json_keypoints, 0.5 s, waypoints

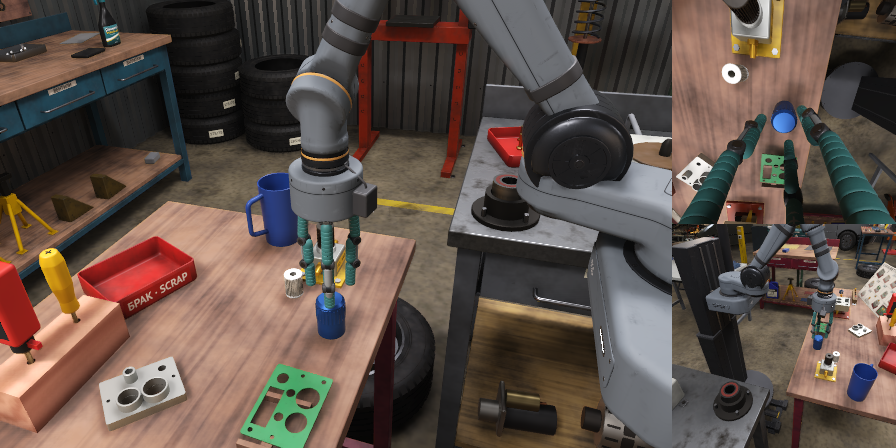R 504 -33 92, 0 0 -100, -67 -74 -1, 56. Base. Camera 279 552 582, 29 -80 -52, -95 -32 -3
{"arm": {"points": [503.6, -33.9, 211.6, 529.5, -5.3, 91.8, 478.7, -61.6, 91.4]}, "base": [0.0, 0.0, 0.000]}

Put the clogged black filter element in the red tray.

{"arm": {"points": [538.9, -117.1, 248.9, 569.6, -93.6, 129.1, 509.7, -139.8, 128.6]}, "base": [-0.1, 0.0, 0.000]}
